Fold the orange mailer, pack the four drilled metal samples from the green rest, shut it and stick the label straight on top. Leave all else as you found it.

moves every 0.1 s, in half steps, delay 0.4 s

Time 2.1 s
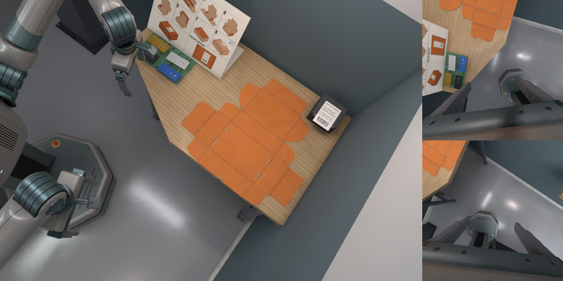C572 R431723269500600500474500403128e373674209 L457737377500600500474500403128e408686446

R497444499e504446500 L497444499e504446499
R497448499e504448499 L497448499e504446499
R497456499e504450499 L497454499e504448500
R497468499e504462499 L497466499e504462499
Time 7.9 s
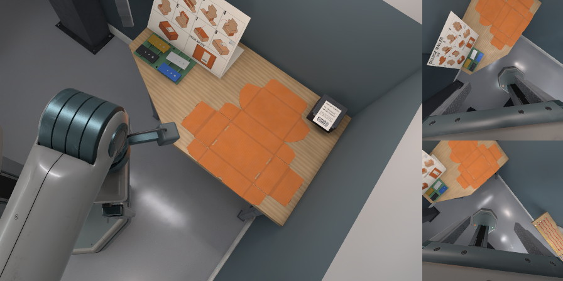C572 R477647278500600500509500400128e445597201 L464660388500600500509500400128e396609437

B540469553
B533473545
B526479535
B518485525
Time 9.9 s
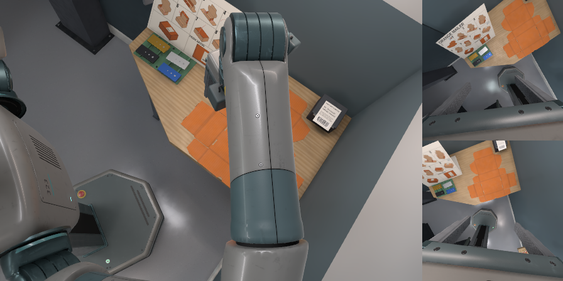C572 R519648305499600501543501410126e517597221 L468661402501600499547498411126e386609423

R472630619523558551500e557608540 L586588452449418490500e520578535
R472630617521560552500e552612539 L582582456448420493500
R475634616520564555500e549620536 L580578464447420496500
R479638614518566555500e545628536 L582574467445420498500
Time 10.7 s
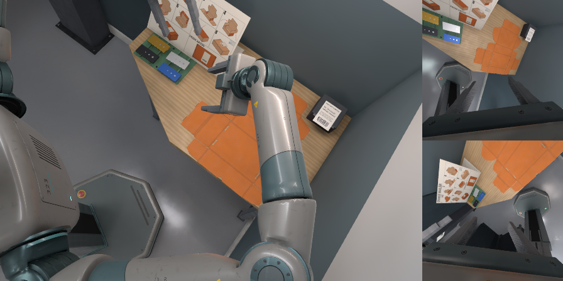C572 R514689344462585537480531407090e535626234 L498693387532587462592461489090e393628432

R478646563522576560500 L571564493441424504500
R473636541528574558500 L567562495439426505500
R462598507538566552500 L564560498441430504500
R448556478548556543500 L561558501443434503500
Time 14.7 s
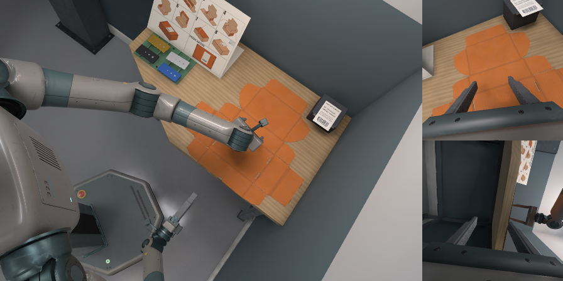C572 R511829290563500578500400500090e476760189 L567796353533586540570506429090e464733354

hold
hold
L498496501
hold
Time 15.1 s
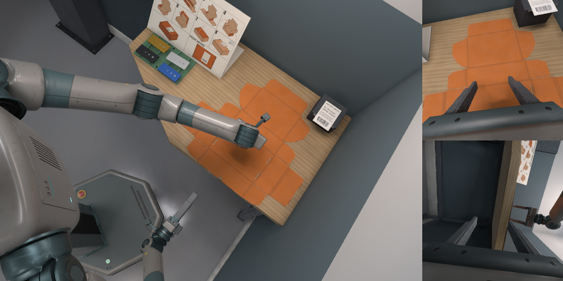C572 R511829290563500578500400500090e475760189 L567796351528589536578500437090e467731352

R496496501 L496494501
L496492501
hold
L496496501
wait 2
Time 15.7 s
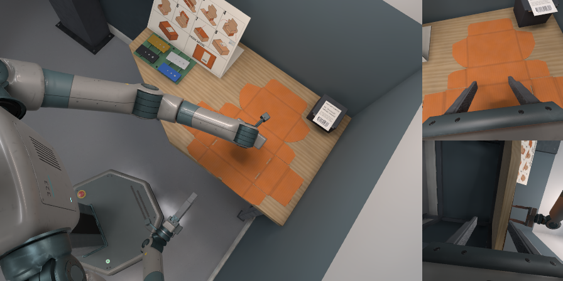C572 R511829290563500578500400500090e475760189 L567796351528589535578500438090e466731352

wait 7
L496498501
hold
hold
L496524501
L494548502500502500500
L492562501
L494558502
L494548502
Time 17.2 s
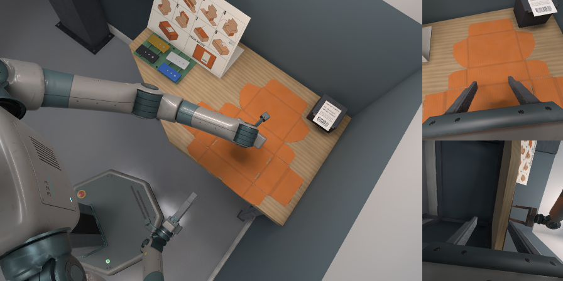C572 R511829291563500578500400500090e475760189 L567796351528589535578500437090e466731353

L493536499
L481522480496500501500
L467514461491500506500
L454514443488500509500
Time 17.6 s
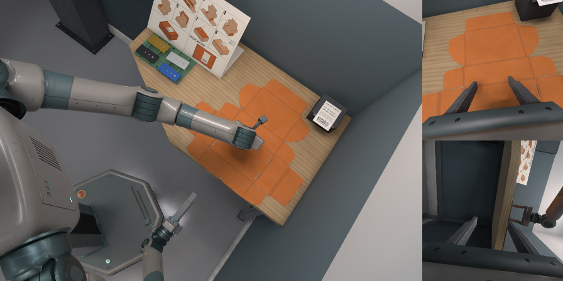C572 R511829291563500578500400500090e475760189 L567804352528589535578500437090e466732350

L448514435486500512500
L445514432484500513500e483522494
L442514431484500513500e483522494
L443514432486500512500e482524492
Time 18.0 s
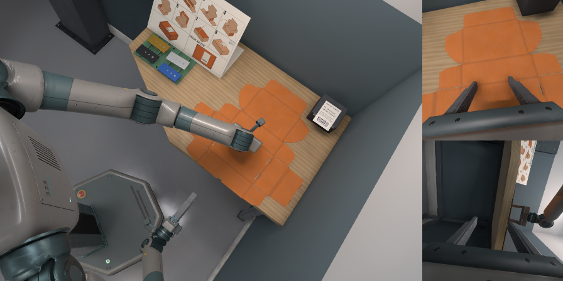C572 R510829291563500578500400500090e475760189 L565808350528589535578500437090e465734348

L445514434486500512500e482522488
L445514432485498510500
L443514432486498512500
L445514432486500512500
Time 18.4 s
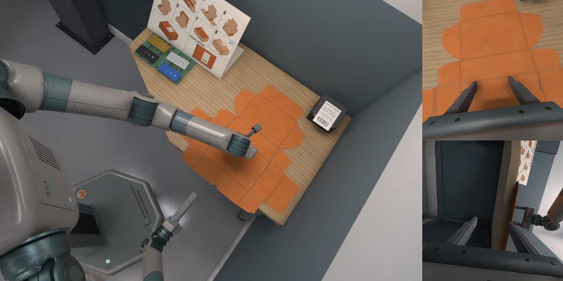C572 R511829291563500578500400500090e475760189 L557808339523593528577500437090e461738348

L446514435486500512500
L457514453488500509500
hold
hold
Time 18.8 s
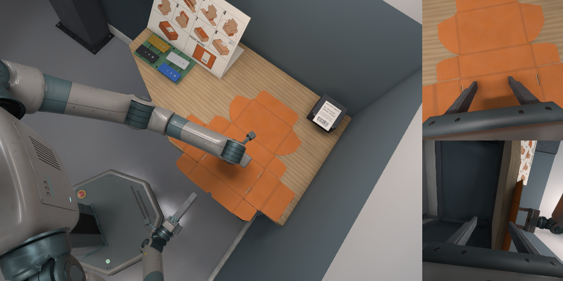C572 R511829291563500578500400500090e476760189 L549808329518596522578500437090e459742345

hold
hold
R503468501
R507438501500498500500
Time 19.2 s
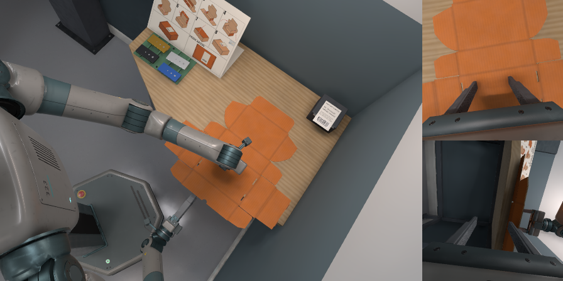C572 R511829291563500578500400500090e476760189 L545808322514597518578500437090e457743344

R512414508
R517410517
R526414533
R539424549
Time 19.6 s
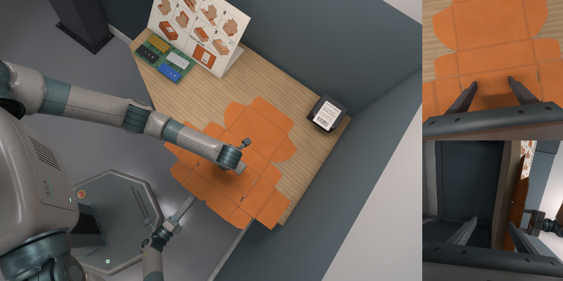C572 R511828291563500578500400500090e476760189 L544808322514597517578500437090e457744344

R549448562
R554472569
R554496569e529510555
R549512564
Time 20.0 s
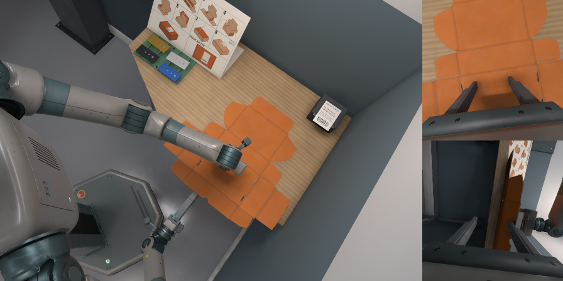C572 R513815292562500578500400500090e480754181 L544808322514597518578500437090e457744344

R536518546
hold
hold
hold
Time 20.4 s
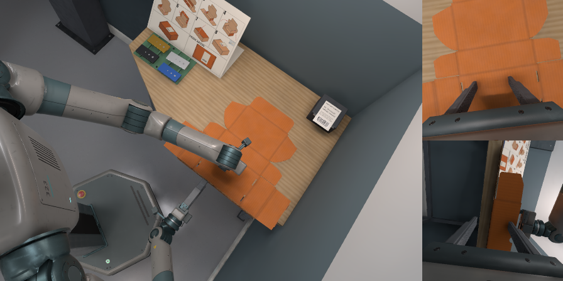C572 R521809303562499579499400499091e486754188 L544808322514597517578500437090e457744344

hold
R501502504498500501460
R501502504498500501460
R501502504498500501460
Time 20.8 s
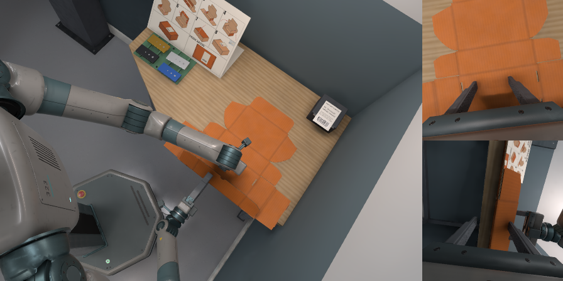C572 R525811308562499579499400499090e486755191 L544808322514597517578500437090e457744344

R498508501497500503460
R497512499497500503460
R497530499491500506474
hold
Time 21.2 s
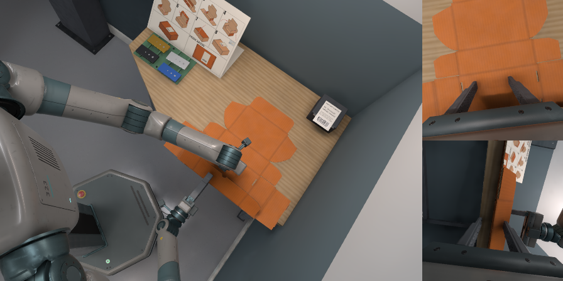C572 R525809308562498579498400498052e487755191 L544808322514597517578500437090e457744344

hold
hold
hold
hold
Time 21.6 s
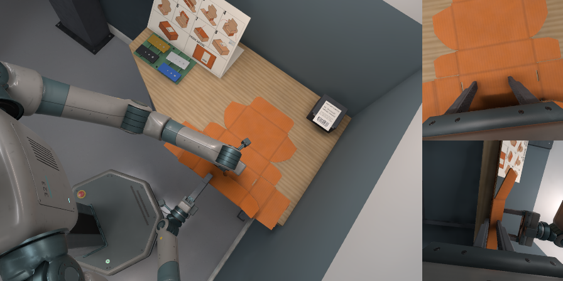C572 R525808308562495578497400496021e487755191 L544808322514597517578500437090e457744344

hold
hold
hold
R497520497 L494506500496500501500
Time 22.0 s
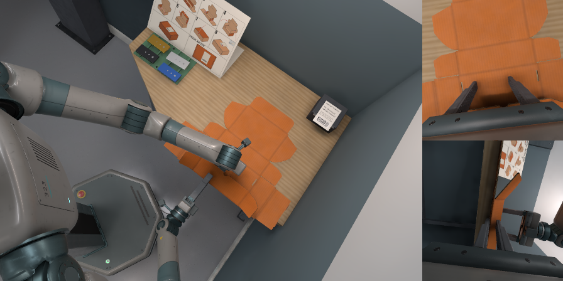C572 R525808308562496578497400497018e487755191 L544808322514597517578500437090e457744344

R497506497495500504500 L495474515488500498500
R497496497 L494438533478500494493
R497492497 L482418557474500489500e459516590
R492492501 L462422571473502485484
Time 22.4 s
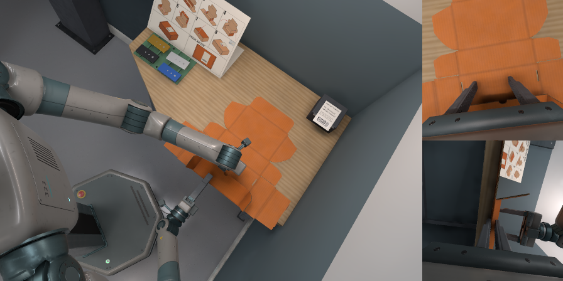C572 R525809308562497578498400498012e487755191 L544808322514598517578500437090e457744344

R472492516 L435448584475502482500
R447490534498502501500 L417468594477504481489
R429488550 L407484600477504481500
R425486554498500501500 L405488601478504478488
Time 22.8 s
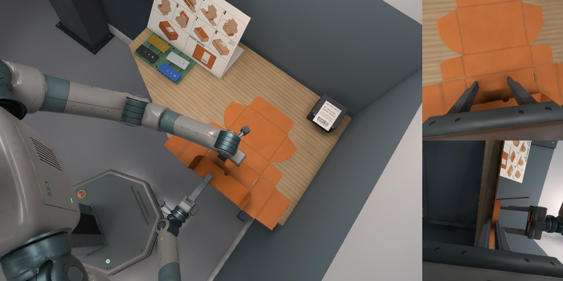C572 R526808308562499579500400500011e487754189 L542799329518598505577489438072e451747356

R424486557499500503500e468526534 L405492601478502478500
R423486555e467526537 L404492599478502478489
R421486555498500501500e464528540 L404490599478502478500
R422488553e462528539 L402490600478504478488
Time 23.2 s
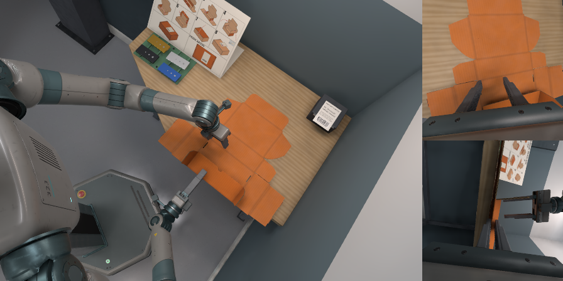C572 R516806314563501578501400501012e482758192 L529795344529595492574472439049e431754372

R428486551498500501500e464526538 L404490599478504478500
R434482546498500501500 L404492599478504478489
R453474534497500503500 L408492597478502478500
R474468517495500504500 L410498592480502478491
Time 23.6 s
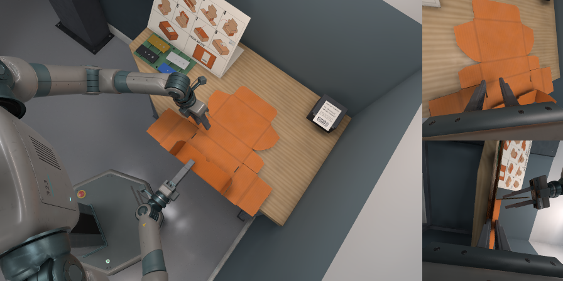C572 R504805323563502578501400502012e476762198 L514793360540589480569456442026e406757386

R490460506495500504500 L419518578480502478500
R496458500495498504500 L431542558480502478495
R499456498495500504500 L449562533482502477500
R501458497495500504500 L469572515485500478500
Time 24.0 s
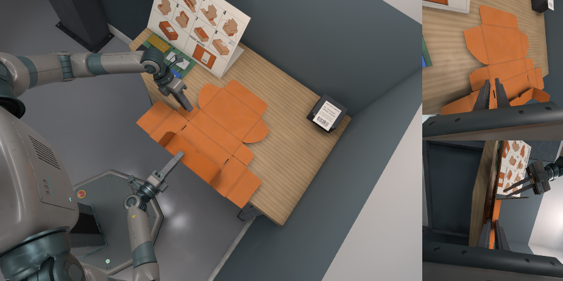C572 R496802330563504577503400503012e472765201 L501793375549582470562443446003e387755394

R501468497 L498560490490500485500
R499484498 L522540474
R499512498503500497500 L531512475498500501500
R499536498508500493500 L524494486500500506500
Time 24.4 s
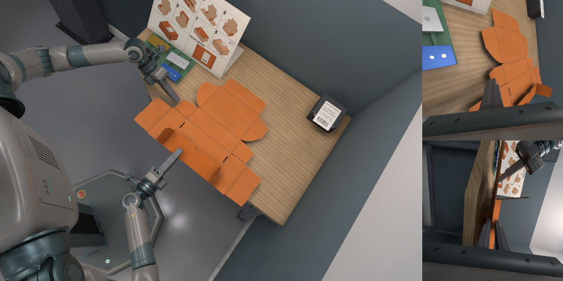C572 R495795330563509577506400507012e473764199 L490799384558571460553430453000e369752396

R499556496512500491500e490510523 L520478492501502513500
R497566497512500491500e490512530 L519472488502504516500
R495572498510498492500e491512536 L528466478507504523500
R496570500508496493500e493510535 L535466469513502527500
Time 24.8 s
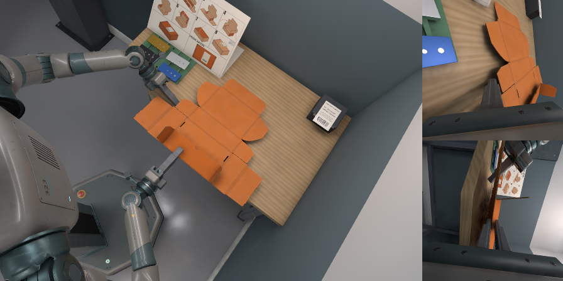C572 R496795330563509577506400507012e472764199 L493805382560567457551426455000e369756392

R496552500 L548464459522502532500
L557464454528500536500
L563472449530500537500
L565486446531500539500
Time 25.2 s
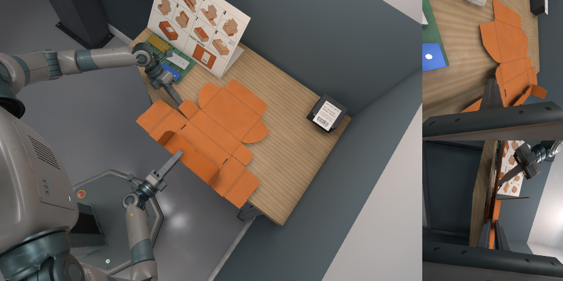C572 R495806330564500577500400500011e470767205 L497801379552575459558434452000e378754395

L563504449530500537500
L560518452529500534500
L551532460525500531500
L540540467523500525500
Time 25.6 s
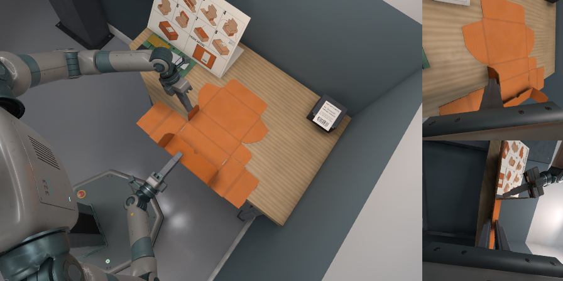C572 R495809330564497577498400498011e469767207 L505797372537588469568452445000e394753396

L527542476519500520500
L516540485512500514500
L506532493507500508500
L501524497
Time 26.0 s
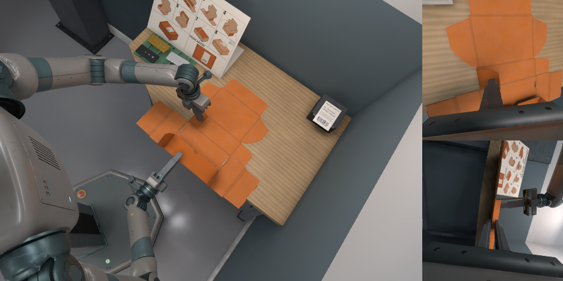C572 R495809330564497577498400498011e469767207 L515801365519597484575475439000e417751390

L500516500
hold
hold
hold
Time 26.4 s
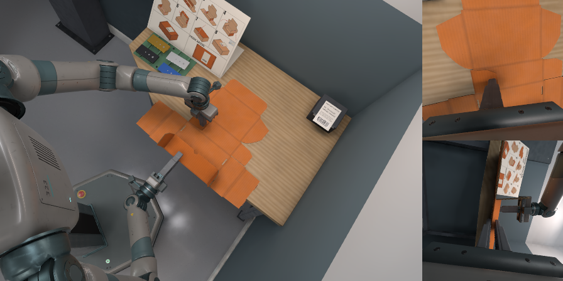C572 R495809330563497577498400498011e469767207 L518807362511599491577486437000e427750384

R499500498497498503529
R499494496
R499492496
R498490494497500503500
R478490468492502507500 L497510499
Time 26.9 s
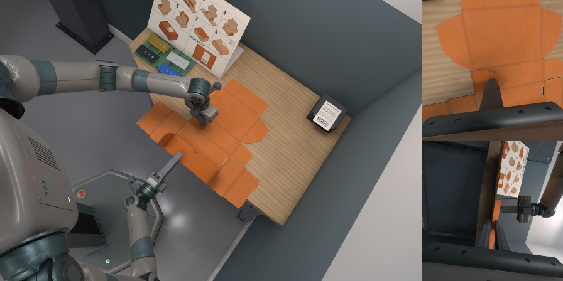C572 R495809330563497577498400498011e470767207 L518807362511599491577486437000e428750384

R459488437486502514500
R459478424484502530500
R473466433484502545500e508468406
R493454451485504560500e530462425
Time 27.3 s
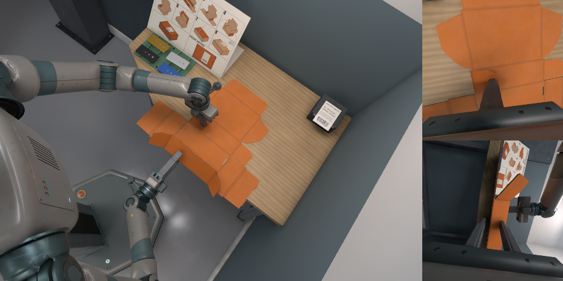C572 R495808330563499578500400499040e470767205 L518807362511599491577486437000e428750384

R506448465484504569500e551460445
R513444473486508572500e566460467
R514446477485512575500
R518448480483516576500
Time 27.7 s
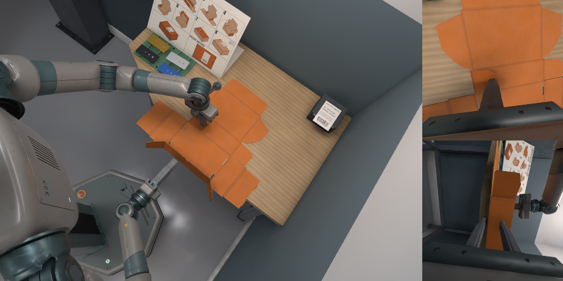C572 R490805320563514576514401507040e468764192 L518807362511599491577486437000e428750384

R522454485482520574500
R530458490481526570500
R537462496480530568504e582476564
R546468501479538565500e578480581
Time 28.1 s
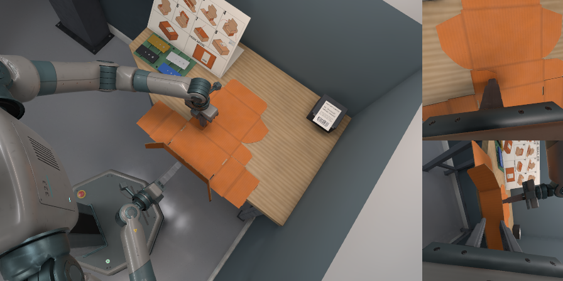C572 R492795314553547570556418513040e480756185 L518807362511599491577486437000e428750384

R554472506476542564509
R559478513474548560500
R563484518475552555506
R564500524473556550500
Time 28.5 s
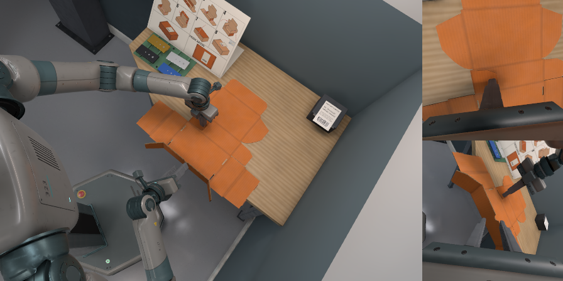C572 R497788312538572558585448509044e493752193 L518807362511599491577486437000e428750384

R561516529473560545508
R560536536473562541500
R558552542474564536510
R557566544471564531500
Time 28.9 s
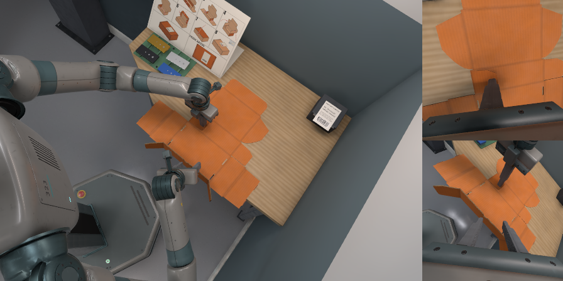C572 R506785314526587541597475492057e500751205 L518807362511599491577486437000e427750384

R552574544472560526510
R538580534473544519500
R524578523478526515500 L496502500499500503500
R511566511484512509500 L488466507492502512500
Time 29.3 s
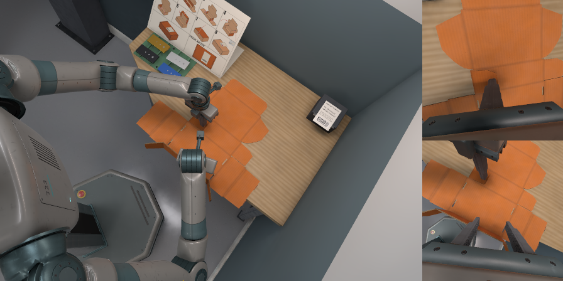C572 R516790319513597521592496461075e502751224 L518807362511599491577486437000e427750384

R505548502 L477424518482504525500
R500532500 L468390532472506537500e561428549
R499524496 L459382542466506548540e575398565
R499516498 L458408545466504559540e587384560
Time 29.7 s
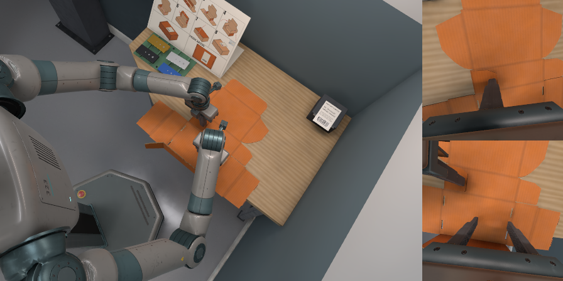C572 R523803325502600504578501438085e501751242 L518807362511599491577486437000e427750384

L461440542470504559533e589390540
L473470530481502544500e569422517
L487484516491500525500
hold
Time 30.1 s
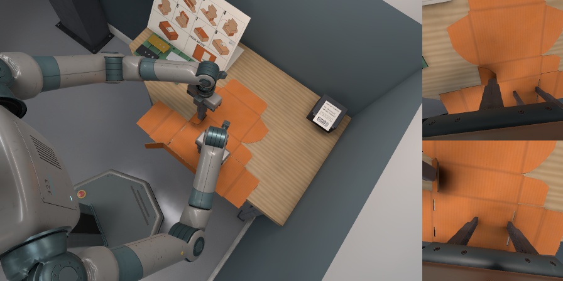C572 R524809326500600500577500436085e500751245 L514794366493598479577492437013e435742390

hold
hold
hold
hold
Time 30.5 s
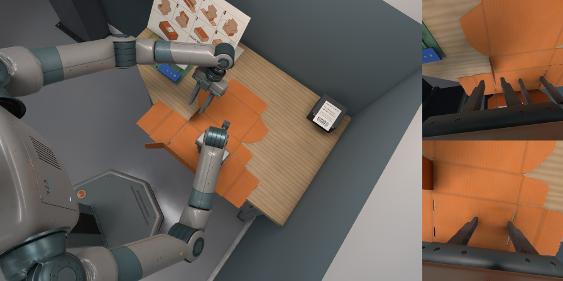C572 R524809326500600500577500436085e500751245 L509787372467589467577505436046e446728395

hold
hold
L502500499
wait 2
L499500498
hold
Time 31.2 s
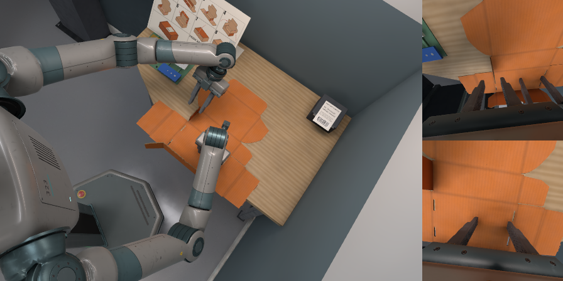C572 R524809326500600500577500436085e500751245 L509787372466588467577506436046e446727395

hold
L493514494e499498503
L488530487e494498507
L483544483e491500510
L482548481e490500508
L482550481e488508503
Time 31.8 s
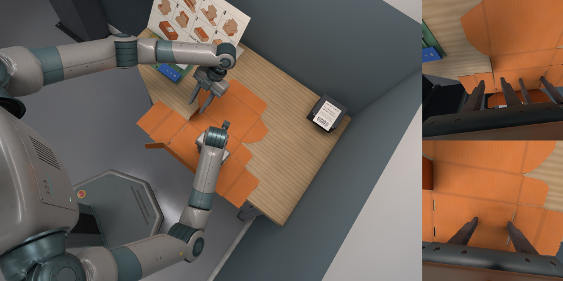C572 R524809326500600500577500436085e500751245 L509787372466588467577506436046e446727395

L483546483e490512497
L486534486
L493518492500500500460
L497506497500500500460
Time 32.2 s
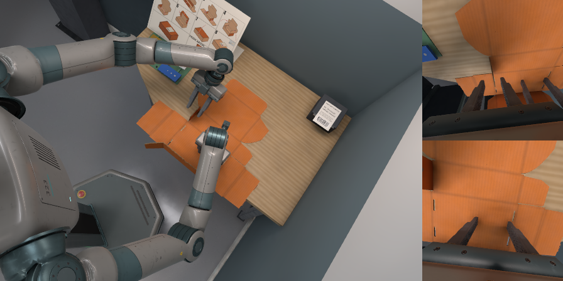C572 R524809326500600500577500436085e500751245 L507793370466588468577506436046e445727396

L497500499500500500472
hold
L497500499501500497500
L493498494512500487500
